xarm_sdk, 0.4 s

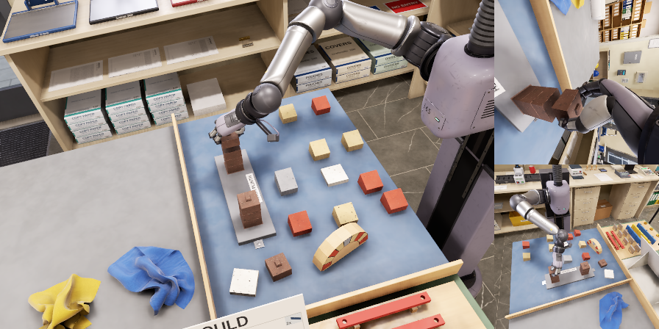R 624 -157 138, 0 -50 -87, 100 1 0, 43, tips 13 11 105, 20 66 106, 5 66 105, -9 36 47. Base. Camera 699 636 868, -10 -68 -73, -96 25 -10
arm.set_servo_cartesian([624.2, -157.4, 138.4, -179.9, 30.1, 90.5])
arm.set_gripper_position(449)
arm.move_thumb(12.5, 10.9, 104.6)
arm.move_index(20.4, 66.1, 105.6)
arm.move_middle(5.2, 66.1, 105.2)
arm.move_ring(-8.6, 36.3, 47.2)
base.move(0.0, 0.0, 0.0)

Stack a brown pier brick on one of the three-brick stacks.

arm.set_servo_cartesian([625.1, -156.6, 118.9, -180.2, 29.9, 90.0])
arm.set_gripper_position(296)
arm.move_thumb(13.4, 34.0, 100.4)
arm.move_index(19.4, 55.3, 104.2)
arm.move_middle(4.9, 54.3, 102.3)
arm.move_ring(-8.6, 36.4, 47.2)
base.move(-0.2, 0.0, 0.0)
